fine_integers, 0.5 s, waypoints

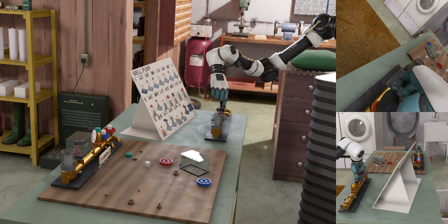R 466 -403 987, 0 0 -100, 55 84 0, 29, tips 15 16 124, 15 77 125, 6 43 74, -10 40 66, -21 39 60. Base. Camera 1891 808 1482, -65 -71 -28, -75 66 4
46603,-40321,98743,8974,30091,-40,2877,1477,1626,12433,1508,7663,12531,605,4343,7427,-992,4018,6562,-2133,3908,5976,0,0,0

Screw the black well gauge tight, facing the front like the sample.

46603,-40321,98743,8797,30201,-140,985,1939,6044,10816,2139,3319,10772,609,4348,6906,-989,4015,6088,-2037,3910,5642,1,6,-1
